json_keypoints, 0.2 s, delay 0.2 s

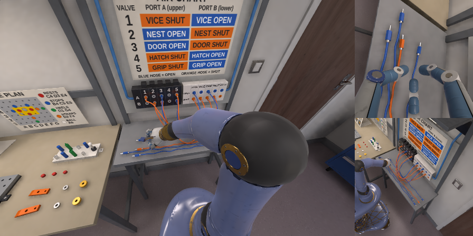R 462 207 92, 48 49 -72, 87 -34 35, 22, tips 0 -20 147, 16 10 147, -16 9 147. Base. Head -10 41. Camera 23 136 617, 74 -13 -66, -18 -98 0
{"arm": {"points": [404.2, 147.4, 179.1, 443.3, 213.8, 84.8, 480.2, 199.6, 99.5], "thumb": [0.0, -19.5, 146.8], "index": [16.5, 9.6, 146.8], "middle": [-16.4, 9.2, 146.5]}, "base": [0.0, 0.0, 0.000], "head": [-0.176, 0.717]}

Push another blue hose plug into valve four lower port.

{"arm": {"points": [464.3, 172.1, 131.2, 495.4, 243.0, 37.1, 533.7, 233.1, 51.8], "thumb": [0.0, -19.6, 146.7], "index": [16.5, 9.7, 146.7], "middle": [-15.8, 8.7, 146.6]}, "base": [0.1, 0.0, 0.000]}
